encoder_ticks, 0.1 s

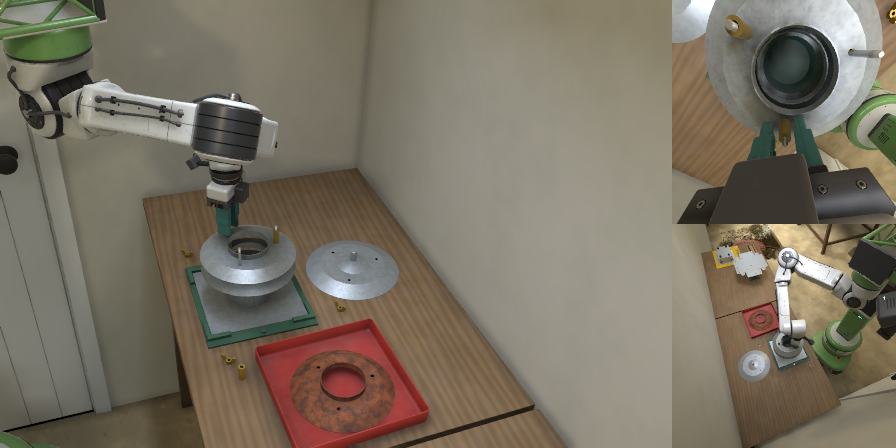R joints 72 101 -118 128 -99 62 -67, 613 -89 168, 0 0 -100, -85 -53 0, 27. Torso joints 559. Base. Camera 5 -1141 1044, 54 61 -58, 78 -63 6
2871,3192,706,3506,921,2749,1288,27,559,0,0,2048

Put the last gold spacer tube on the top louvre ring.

2874,3200,713,3510,930,2751,1285,27,559,0,0,2048
